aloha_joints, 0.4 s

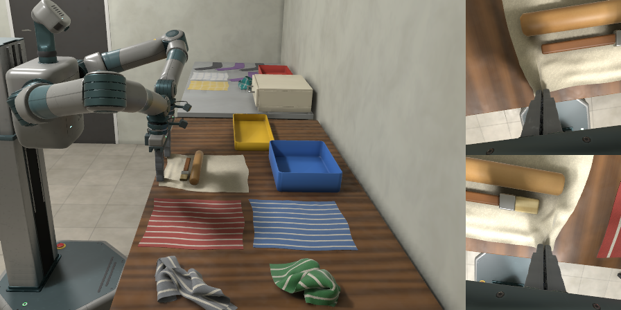R joints 113 42 -120 129 -85 69 81, 471 -204 25, 0 -1 -100, -1 -100 1, 2. L joints 109 18 -112 120 -81 67 96, 468 25 24, -1 0 -100, -1 -100 0, 2. Torso joints 570. Base. Camera 689 -1604 676, 2 93 -37, 100 -1 2
[1.903, 0.307, -1.957, 2.086, -1.417, 1.177, 1.677, 0.01, 1.980, 0.741, -2.092, 2.248, -1.480, 1.210, 1.420, 0.01, 0.570, 0.000, 0.000, 0.000]

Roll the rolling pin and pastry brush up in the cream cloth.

[1.929, 0.315, -1.917, 2.002, -1.319, 1.236, 1.564, 0.00, 2.014, 0.732, -2.054, 2.167, -1.375, 1.262, 1.329, 0.00, 0.570, 0.000, 0.000, 0.000]
